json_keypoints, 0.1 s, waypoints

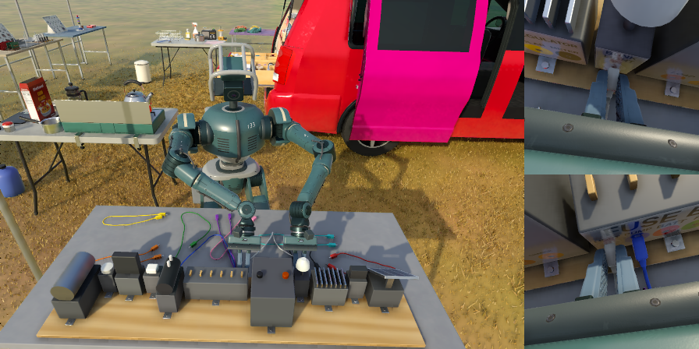R 648 -78 51, 61 -18 -77, -27 -96 1, 12. L 692 107 54, 58 -15 -80, -25 -97 0, 12. Base. Camera 1381 -212 894, -83 21 -52, 24 97 2
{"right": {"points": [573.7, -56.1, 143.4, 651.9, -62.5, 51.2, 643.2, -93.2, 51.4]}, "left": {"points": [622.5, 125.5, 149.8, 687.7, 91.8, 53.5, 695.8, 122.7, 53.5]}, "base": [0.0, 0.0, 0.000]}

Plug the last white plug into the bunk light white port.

{"right": {"points": [588.0, -62.7, 143.8, 667.3, -74.6, 54.0, 662.0, -93.8, 54.1]}, "left": {"points": [627.9, 124.7, 135.7, 704.5, 93.2, 48.4, 709.8, 112.6, 48.3]}, "base": [0.1, -0.1, 0.000]}
